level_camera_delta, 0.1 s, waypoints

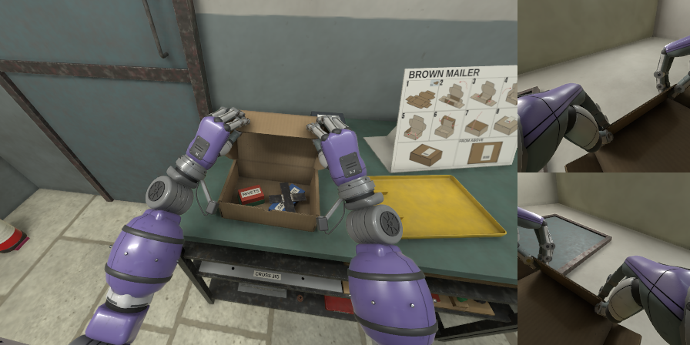R 121 254 376, -25 11 96, -24 -97 5, 0, tips 16 40 124, 21 54 125, 1 53 126, -13 50 123. L -36 253 402, 55 10 83, -24 97 4, 0, tips 16 -39 123, 21 -53 126, 6 -53 126, -13 -49 123. Base. Head 10 46. Camera 466, 0 72 70, 100 0 0

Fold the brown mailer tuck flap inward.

R498500497494500502501t500499500i500500500m500500500r500501500 L500501497494500501500t500502500i500500500m500500500r500499499 B499501500 E499501
